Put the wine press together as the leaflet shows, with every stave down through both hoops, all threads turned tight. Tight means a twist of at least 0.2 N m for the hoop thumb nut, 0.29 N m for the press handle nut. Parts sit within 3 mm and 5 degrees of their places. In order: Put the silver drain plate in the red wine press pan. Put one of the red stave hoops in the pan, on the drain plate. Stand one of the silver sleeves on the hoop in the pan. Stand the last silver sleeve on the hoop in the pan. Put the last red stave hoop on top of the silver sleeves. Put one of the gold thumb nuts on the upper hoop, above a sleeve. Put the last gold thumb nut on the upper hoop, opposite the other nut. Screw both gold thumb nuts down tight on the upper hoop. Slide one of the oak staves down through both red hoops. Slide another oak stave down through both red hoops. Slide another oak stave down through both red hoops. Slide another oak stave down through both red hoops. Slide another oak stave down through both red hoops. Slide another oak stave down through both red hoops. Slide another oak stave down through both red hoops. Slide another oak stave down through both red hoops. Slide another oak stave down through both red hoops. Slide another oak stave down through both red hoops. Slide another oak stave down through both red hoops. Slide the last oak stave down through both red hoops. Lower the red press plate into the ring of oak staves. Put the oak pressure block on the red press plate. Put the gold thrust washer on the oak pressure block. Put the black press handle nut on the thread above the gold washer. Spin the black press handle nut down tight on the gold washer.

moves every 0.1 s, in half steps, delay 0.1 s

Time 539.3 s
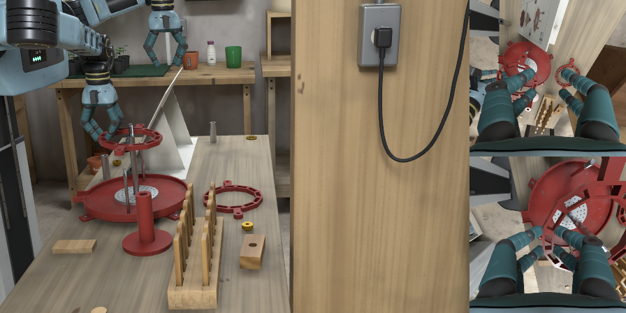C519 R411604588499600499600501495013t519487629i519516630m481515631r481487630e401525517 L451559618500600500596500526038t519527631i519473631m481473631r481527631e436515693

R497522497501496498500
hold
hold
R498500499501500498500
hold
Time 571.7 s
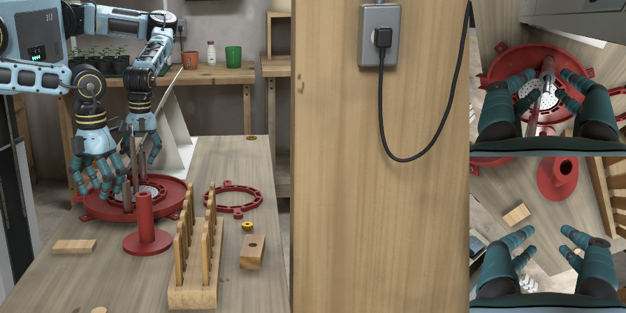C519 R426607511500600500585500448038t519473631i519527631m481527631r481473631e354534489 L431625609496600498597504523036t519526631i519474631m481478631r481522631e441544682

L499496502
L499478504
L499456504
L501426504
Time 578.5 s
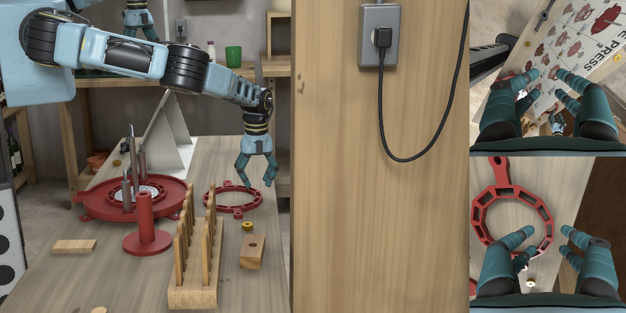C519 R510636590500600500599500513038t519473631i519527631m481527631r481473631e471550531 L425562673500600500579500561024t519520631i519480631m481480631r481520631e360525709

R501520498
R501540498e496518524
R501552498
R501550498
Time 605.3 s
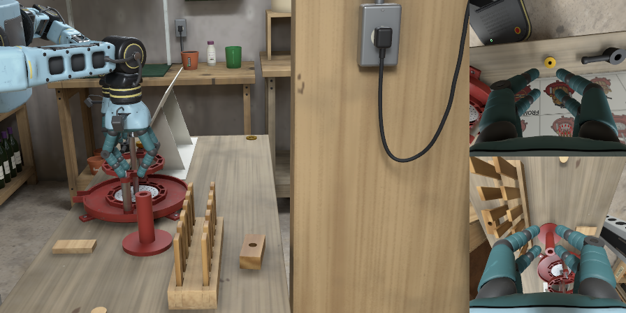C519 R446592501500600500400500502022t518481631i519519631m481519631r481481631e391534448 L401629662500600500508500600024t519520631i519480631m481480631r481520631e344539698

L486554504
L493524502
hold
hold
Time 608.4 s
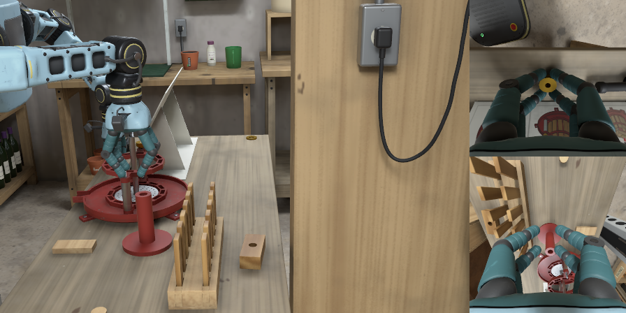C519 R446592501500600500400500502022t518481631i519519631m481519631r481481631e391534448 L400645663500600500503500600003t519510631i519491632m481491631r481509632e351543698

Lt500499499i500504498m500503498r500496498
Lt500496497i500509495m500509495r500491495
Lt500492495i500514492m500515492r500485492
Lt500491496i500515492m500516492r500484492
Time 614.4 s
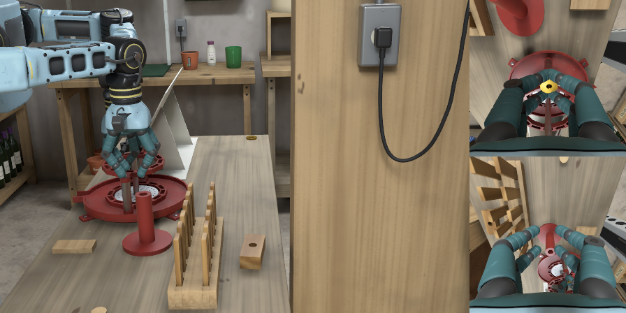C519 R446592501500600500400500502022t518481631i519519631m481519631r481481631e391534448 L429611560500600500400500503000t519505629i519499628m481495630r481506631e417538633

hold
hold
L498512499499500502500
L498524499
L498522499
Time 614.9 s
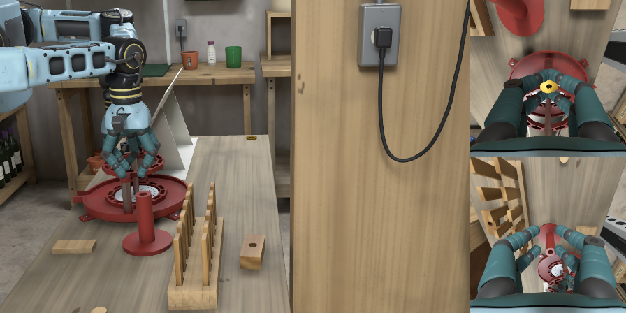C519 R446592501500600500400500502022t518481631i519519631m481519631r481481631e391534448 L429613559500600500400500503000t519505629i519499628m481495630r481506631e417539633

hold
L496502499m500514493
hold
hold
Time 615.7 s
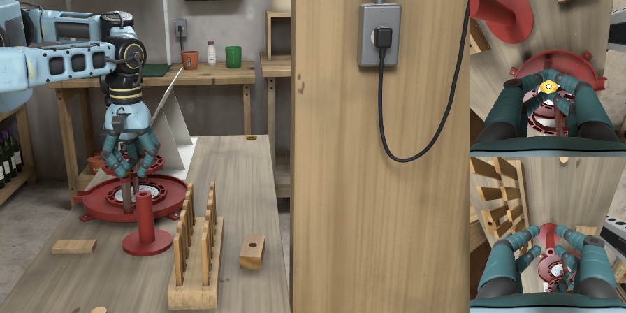C519 R446592501500600500400500502022t518481631i519519631m481519631r481481631e391535448 L429615559500600500409499542000t519504629i519499628m481498629r481504630e417539632

L498500499498628499500e500498494
L498500499500628500500m500511494
L497500501500628500500
L497502501500628500500
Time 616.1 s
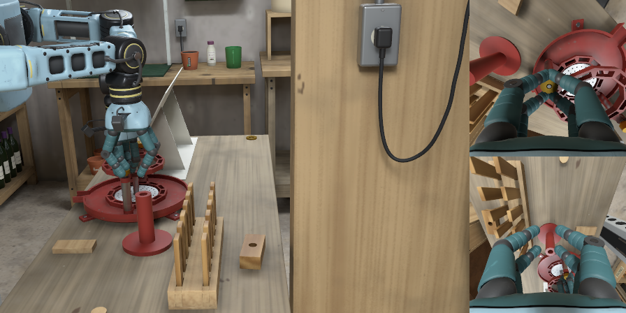C519 R446592501500600500400500502022t518481631i519519631m481519631r481481631e391534448 L429615559500600500466499594000t519504629i519499628m481498629r481505630e417539632

L499502502498626499500e501498496
L499500502499626502500
L499500502500626500500
L501500503500628500500e501498498
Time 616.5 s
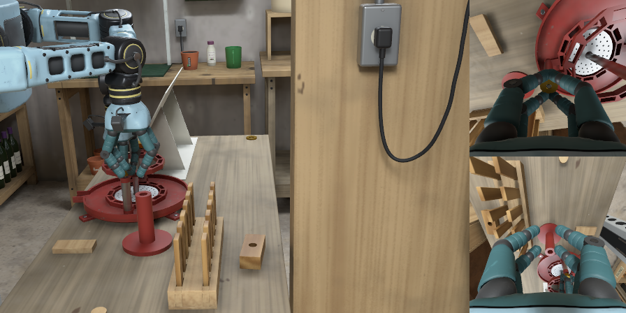C519 R446592501500600500400500502022t518481631i519519631m481519631r481481631e391534448 L429615559499600500543500590000t519504629i519498628m481498629r481505630e417539632

L502502501498628499500
L502500501500626500500e500494494
L502500501500626500500
L503502499500626500500
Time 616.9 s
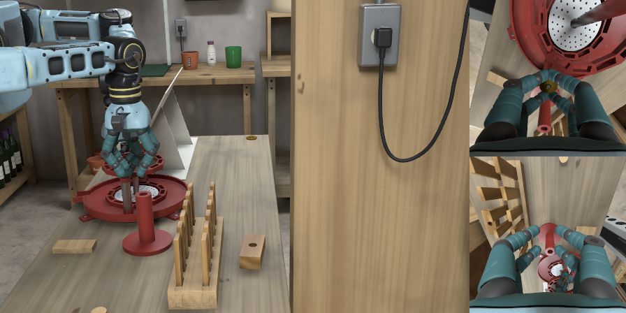C519 R446592501500600500400500502022t518481631i519519631m481519631r481481631e391534448 L429615559499600500594500534000t519504628i519497629m481497629r481504630e417538631

L501502498498626499500
L501500498498626499500i500512494e501500498
L501500498498628499500
L501500498500620500500e501494498
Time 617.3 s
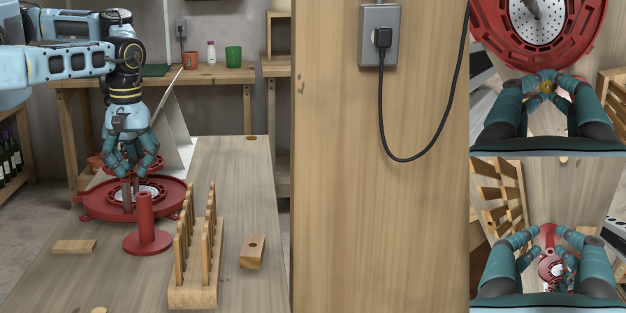C519 R446592501500600500400500502022t518481631i519519631m481519631r481481631e391534448 L429615560499600500591501458000t519503628i519497629m481497629r481502629e417538632

L501500498500584500500
hold
L500500500498512499500
hold
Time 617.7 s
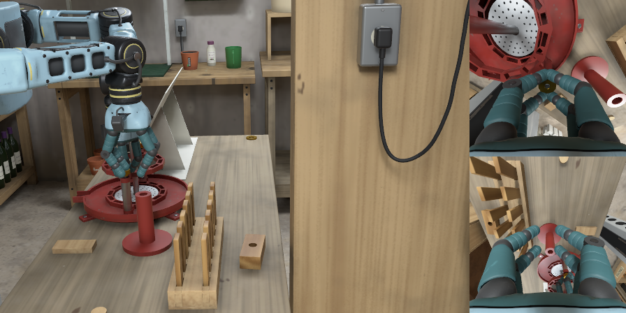C519 R446592501500600500400500502022t518481631i519519631m481519631r481481631e391535448 L429615559499600501569501428000t519503628i519497629m481496630r481502629e417537631

hold
Li500512494
Lt499500500i500505497m500506497r500495497
Lt499509502i500493500m500494500r500508500
Lt499516503i500484502m500485502r500517502
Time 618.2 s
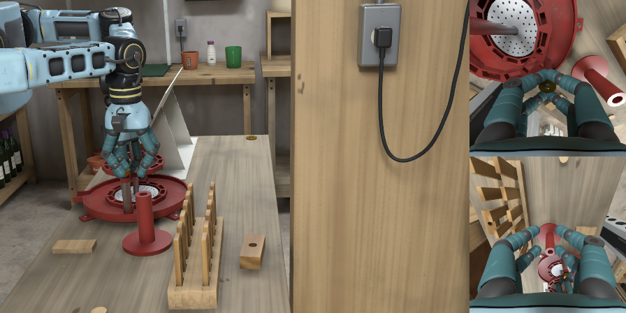C519 R446592501500600500400500502022t518481631i519519631m481519631r481481631e391535448 L429615560499600500569501427000t519504628i519497629m481496630r481503629e417537632

Lt500517503i500482503m500483502r500519502
Lt500513502i500482503m500483502r500518502
Lt500504500i500486501m500487500r500508500
L497500503i500496500m500496500r500502500
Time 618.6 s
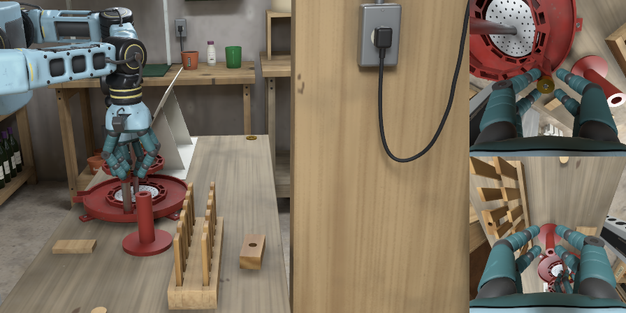C519 R446592501500600500400500502022t518481631i519519631m481519631r481481631e391535448 L429615559499600500569501428027t519522631i519478631m481478631r481522631e417537632

L497496501i500501500m500501500
L497480501t500499500i500504500r500498500
L497458501500494500500m500503500
L498440512500468500500
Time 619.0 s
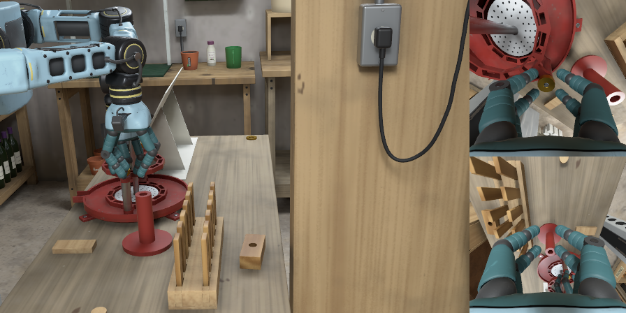C519 R446592501500600500400500502022t518481631i519519631m481519631r481481631e391535448 L429612559499600500570500428025t518520631i519479631m481479631r481520631e417536632

L498430523500434500500
L499426534500406500500e495456532
L497428537500392500500
L497432537502388501500
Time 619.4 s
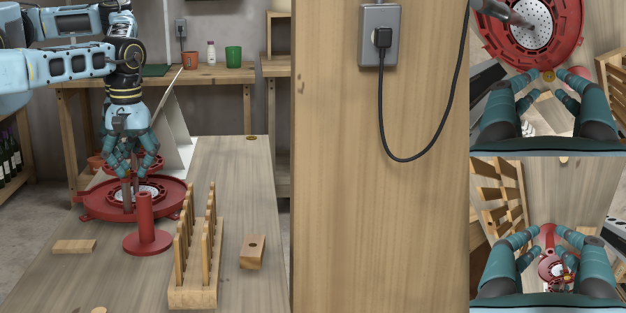C519 R446592501500600500400500502022t518481631i519519631m481519631r481481631e391536448 L429600564500600499595500470024t518520631i519480631m481480631r481520631e416529638

L499434538502386501500
L499440540501384503500e487462536
R495498507500498500500t500499500i500501500m500501500r500499500 L497446544499384502500e485460535
R488500534500490500500 L498454548500384500500
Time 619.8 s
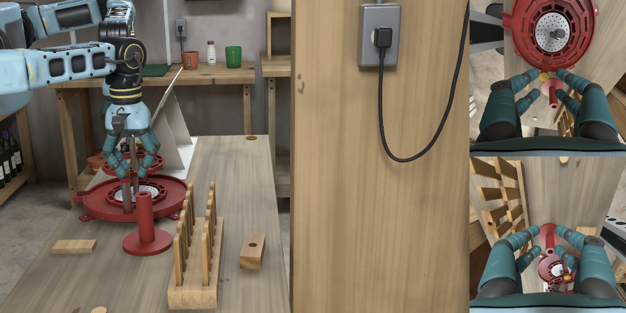C519 R446592501500600500400500502022t518481631i519519631m481519631r481481631e391535448 L429589571500600499592500539024t518520631i519480631m481480631r481520631e414522645

R477502566500478500500 L499462551500386500500
R468502597500466500500 L500470555502386501500
R465502611500458500500 L499476557501386503500e477472541
R465502613500454500500 L499484557499386502500
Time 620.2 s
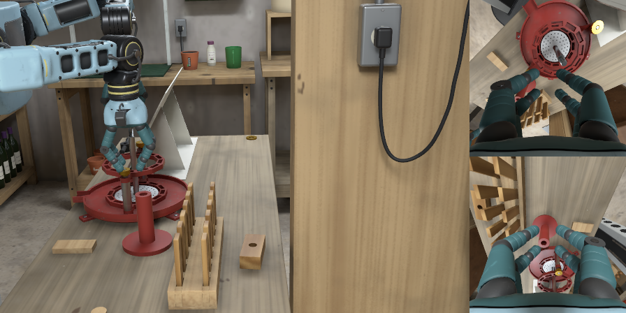C519 R442593516500600500401500484024t518480631i519520631m481520631r481480631e400534452 L429583580501600500545500589024t518520631i519480631m481480631r481520631e410517653

R465502606500454500500 L498490559500386500500
R467502601500454500500 L498498559500386500500
R467502599503454499500e576490561 L498504559500386500500e473488541
R469504601503454499500e575488571 L498512559499386502500e473490541
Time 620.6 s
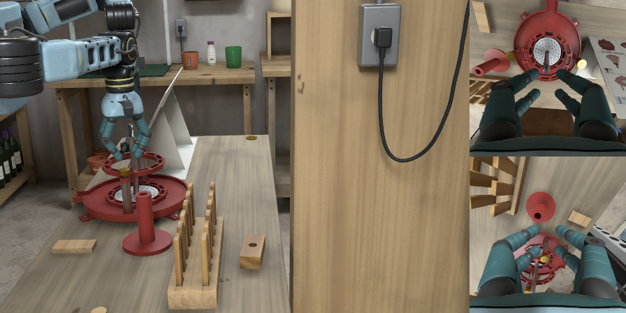C519 R436593534500600499410500457024t518480631i519520631m481520631r481480631e414533461 L430582590501600500476500597024t518520631i519480631m481480631r481520631e405514662

R467506605502454501500 L498518559499386502500e473494539
R465516611502454501500 L498526559500386500500e474498538
R464530608502456501500 L498534559502386501500e475500536
R473554582503464499500 L497542556500386500500
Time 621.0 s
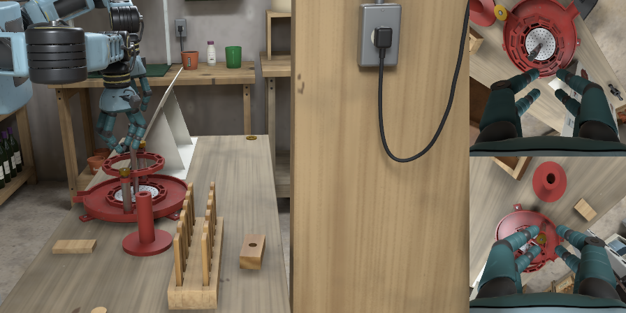C519 R431596553500600499425500434024t518480631i519520631m481520631r481480631e428533478 L430587600500600500418500558024t518520631i519480631m481480631r481520631e400513669

R483566549503474499500 L498548552500386500500
R491552520 L498556548500386500500
R494526504502494501500 L499560544500388500500e488518521
R498508499 L497566537500408500500e496520511
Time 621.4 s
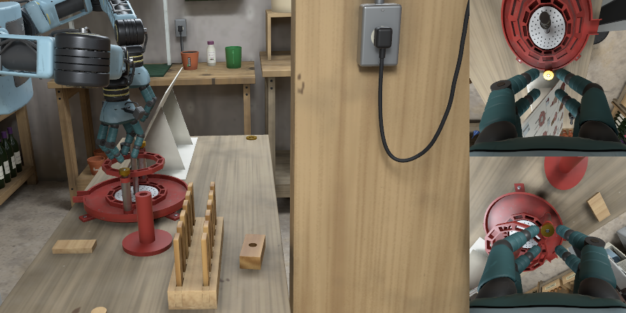C519 R429605560500600500434500425024t518480631i519520631m481520631r481480631e432537484 L430596610500600500400500491024t518520631i519480631m481480631r481520631e397516674

L496564528500432500500
L497546516500462500500
hold
hold
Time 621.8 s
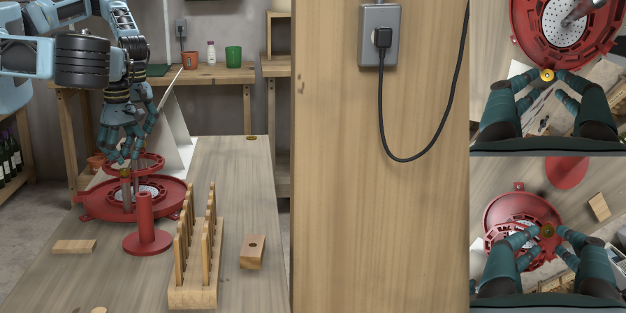C519 R429606560500600500434500425024t518480631i519520631m481520631r481480631e432537484 L430605613500600500408499460024t518520631i519480631m481480631r481520631e397519675

hold
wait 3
L499498497
hold
hold
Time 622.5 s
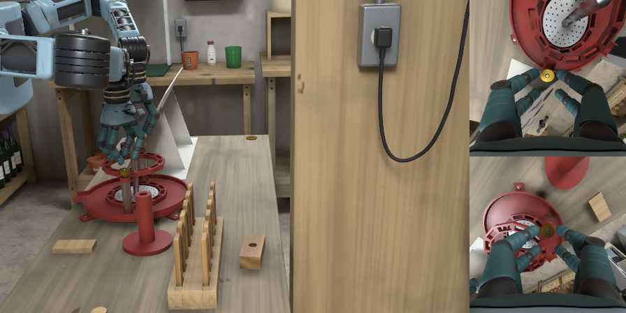C519 R429606559500600500434500425024t518480631i519520631m481520631r481480631e432537484 L430605613500600500408500461024t518520631i519480631m481480631r481520631e397519675

hold
hold
R498518499 L497518501
R498536499 L497536501
R498546499 L498546499
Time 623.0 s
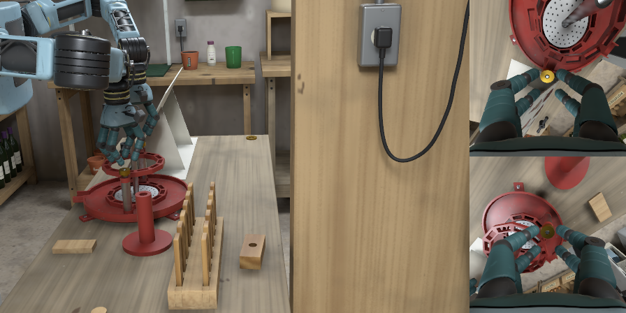C519 R429608559500600500434500425024t518480631i519520631m481520631r481480631e432538484 L430608613500600500408500461024t518520631i519480631m481480631r481520631e398521675

R498542499 L500542500
R498528499 L498528499
hold
hold
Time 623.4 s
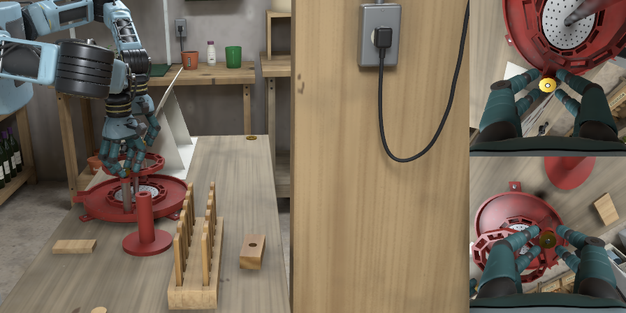C519 R429614559500600500434500425024t518480631i519520631m481520631r481480631e432541485 L430614613500600500408500461024t518520631i519480631m481480631r481520631e399524674

Rt500505500i500495500m500496500r500504500 Lt500495500i500506500m500505500r500495500
hold
Rt500505500m500496500r500504500 Lt500495500m500505500
Rt500505500i500495500m500496500r500504500 Lt500495500i500506500m500505500r500495500
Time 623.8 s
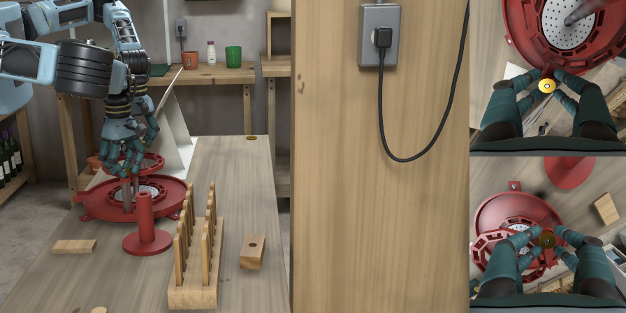C519 R429614559500600500434500425015t518485631i519516631m481516631r481483631e432541485 L430614613500600500408500461014t518515631i519485631m481484631r481516631e399524674

Rt500505500i500495500m500496500r500504500 Lt500495500i500506500m500505500r500495500
Rt500505500i500495500m500496500r500504500 Lt500495500i500506500m500505500
Rt500505500i500495500m500496500r500504500 Lt500495500i500506500m500505500r500495500
Rt500505500i500495500m500496500r500504500 Lt500495500i500506500m500501500r500501500
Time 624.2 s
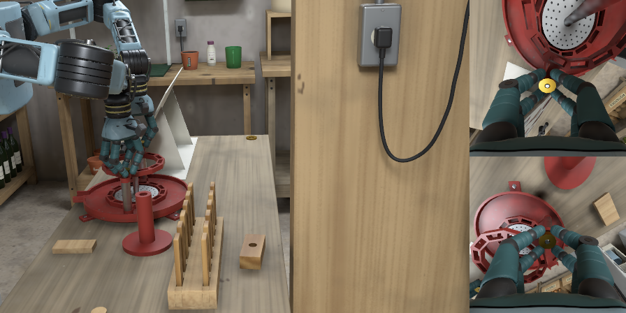C519 R429614559500600500434500425005t518490631i519511631m481512631r481488631e432541485 L430614613500600500408500461003t518510631i519491631m481488632r481512631e399524674

Rt501500500i500495500m500496500r500504500 Lt500495500r500501500
Rt500499500i500495500m500496500r500504500 Lt500498499i500504498m500506498r500495498
Rm500501500r500505500 Lt500494497i500510495m500513495r500488496
Rr500505500 Lt500495497i500509495m500512495
Rr500506500 Lt500494496i500511494m500513494r500488495
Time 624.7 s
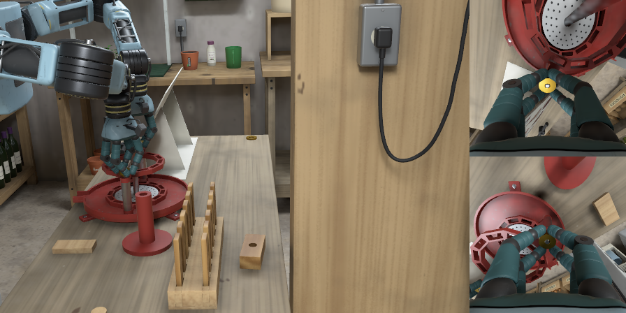C519 R429614559500600500434500425001t519490631i519507632m481510631r481491631e432541485 L430614613500600500408500461000t518507631i519494631m481490631r481509630e399524674

Rt500506498i500491496m500491497r500508497 Lt500493496i500512493m500513493r500488494
Rt500510496i500485493m500484494r500513493 Lt500492496i500514493m500515493r500487494
Rt500511495i500483491m500483493r500514492 Lt500490496i500516492m500516492r500485493
Rt500510495i500483491m500485493r500514492 Lt500489495i500517490m500518491r500484492
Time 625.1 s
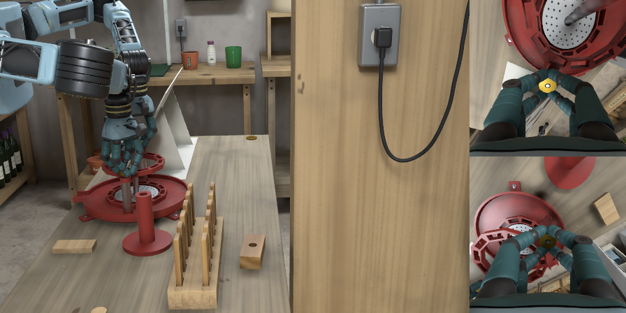C519 R429614560500600500434500425000t519493631i519505631m481507630r481494631e432541485 L430614613500600500408500461000t519506630i519495630m481492630r481507630e399524674

Lt500488494i500519489m500519490r500483491
Ri500483491m500486493r500514492
Rr500515492
Rt500510496m500485493
Ri500482490
R498498499501506498500t499510495m500484492r500516491 L499498497501506498500
R498498499500538500500t499510495i500481490 L499498497501540498500
R498498499500574500500t499511495i500480489m500485492r500516491 L499498497500580500500e505498493
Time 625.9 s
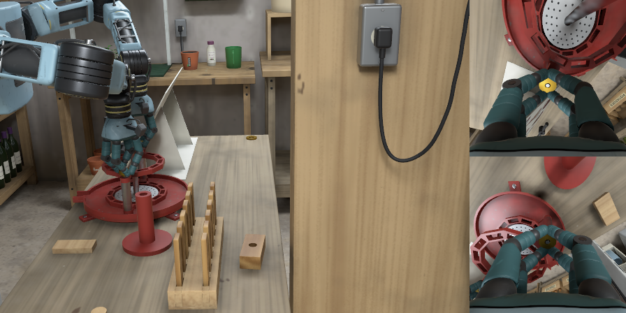C519 R429614559500600500432500427000t519496629i519503630m481503629r481497629e432542485 L430614614500600500407500463000t519506630i519495630m481494630r481506630e399524674

R500498500500598500500t499509495i500481489m500485491r500516491 L499498497500610500500
R500498500500606500500e499508502 L499498497500620500500
R500498500500608500500 L497498497500622500500e501498498
R498498499500610500500 L499498497500622500500
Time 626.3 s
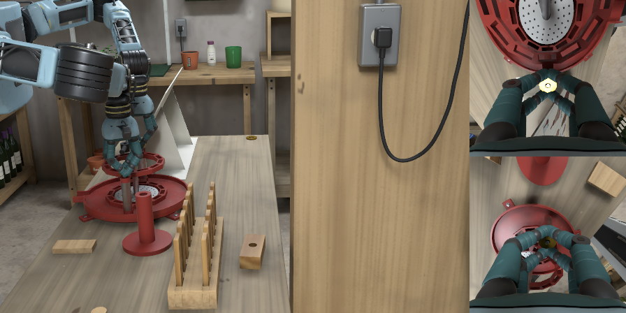C519 R429614560500600500403500477000t519497629i519502631m481503629r481497629e431543485 L430614614500600500403500526000t519506630i519495630m481494630r481506630e399523674

R499498497500610500500 L499498497500624500500
R499498497500604500500t499509496 L499498497500616500500m500517491e504498495
R499498497500572500500t499504498i500489493m500491495r500508495 L497498497502582501500t499494496i500512493m500511494r500490494
Rt499494501i500504498m500504500r500495499 Lt499504500i500498498m500498499r500502499
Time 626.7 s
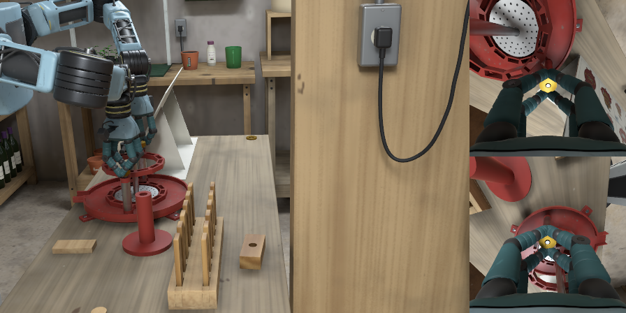C519 R429614560500600500409500541000t519496629i519502631m481503629r481498629e431545484 L430614613500600500445500583000t519506630i519495630m481494630r481506630e400523674

Rt499486502i500514501m500514502r500486502 Lt499511501i500488500m500489501r500511501
Rt499485502i500517501m500515502r500484502 Lt500511501i500487501m500488501r500512501
Rt500487502i500516501m500516502r500483502 Lt500510502i500486502m500487502r500512502
Rt500495500i500513500m500512501r500490501 Lt500504501i500493501m500494501r500507501
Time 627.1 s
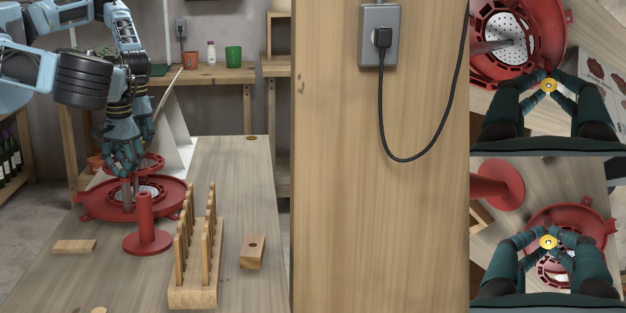C519 R429614559500600500413500549014t518483631i519514631m481514630r481486630e431545484 L430614613500600500454499589014t519516631i519485630m481485630r481515630e400523673

Rt500499500i500503500m500504500r500497500 Li500498500m500498500r500502500
R499500502500494500500t500494500i500506500m500506500r500494500 L499500502498494499500t500506500i500495500m500495500r500505500
R499500502500462500500t500491500i500508500m500508500r500491500 L500500500498460499500i500495500
R498500499500428500500t500491500 L498498499501420498500
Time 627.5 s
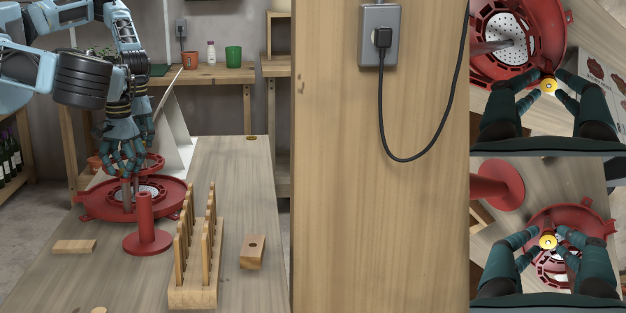C519 R429614559500600500411500546028t518478631i519522631m481523631r481478631e431545484 L430614613500600500451500587025t519521631i519480631m481480631r481521631e400523674

R498498499500402500500i500505500m500505500 L498498499501390498500e500498500
R496498499501394498500t500505500i500495500m500495500r500505500e504480506 L498498499500380500500t500494500i500505500m500505500r500495500
R498498499501392498500t500505500i500495500m500495500r500505500 L498500499500380500500t500494500i500505500m500505500r500495500
R498498499500390500500 L497500501500380500500t500494500m500505500
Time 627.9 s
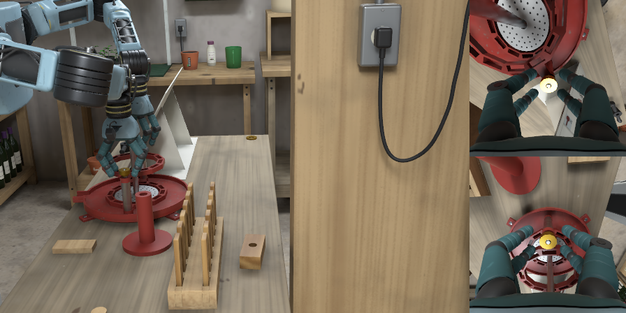C519 R429614559500600500401500490036t518474631i519526631m481526631r481473631e431543485 L430614613500600500408500540027t519522631i519478631m481478631r481522631e400523673

R498500499498390499500t500505500i500496500m500495500r500505500 L497500501500380500500t500494500i500505500m500505500r500495500e499502502
R498500499500398500500i500496500m500495500r500505500 L498498499500386500500t500494500i500505500m500505500r500495500
R498500499500430500500t500505500i500496500 L498498499500420500500t500494500i500505500m500505500r500495500
R498498499500464500500t500505500i500496500m500495500r500505500 Lt500494500i500505500m500505500r500495500
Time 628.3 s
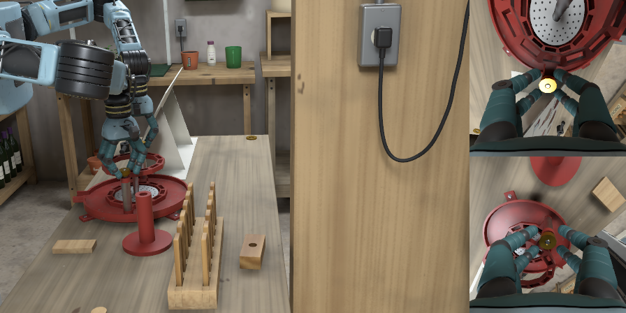C519 R429614559500600500427500431026t518480631i519521631m481521631r481479631e432541485 L430614613500600500405500470014t519514631i519484631m481484631r481516631e400523673

Rt500505500i500496500m500495500r500505500 Lt500494500i500505500m500505500r500495500
Rt500505500i500496500r500505500 Lt500494500i500505500m500505500r500495500
Rt500505500i500496500m500495500r500505500 Lt500494500i500505500m500505500r500495500
Rt500505500i500496500m500495500r500505500 Li500505500m500506500r500495500
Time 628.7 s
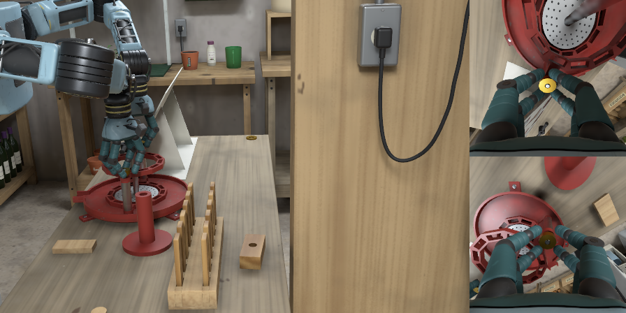C519 R429614559500600500434500425016t518485631i519517631m481516631r481484631e432541485 L430614613500600500408500460002t519507632i519489631m481488631r481512631e400523674

Rt500505500i500496500r500505500 Li500505500m500506500r500501500
Rt500505500i500496500m500495500r500505500 Li500505500m500507499r500501500
R498500499500514500500t500505500i500501500m500495500r500505500 L498500499501514498500t500493496i500508496m500510495r500491496
R498500499500550500500t500505500r500505500 L498500499500552500500t500488494i500515492m500517491r500482492
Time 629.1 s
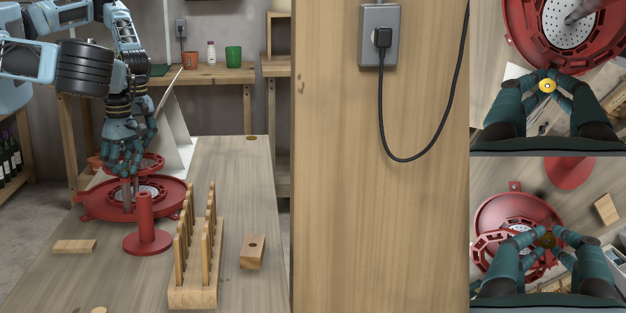C519 R429614560500600500434500425006t518491631i519513631m481511631r481490631e432541485 L430614613500600500408500461000t519506632i519492632m481491633r481511632e400523674

R498500499500582500500m500495500r500499500 L496500499500590500500t500484491i500520488m500521487r500477488e500496500
R498500499500602500500t500502499i500497500m500497499r500503499 L499498497500614500500r500480489
R497500497500608500500t500507496i500488496m500489494r500510495 L497498497500620500500t499487493m500516491r500484491
R497500497501610498500t500511494i500481492m500482490r500518491e499508497 L498498495500622500500e503498497
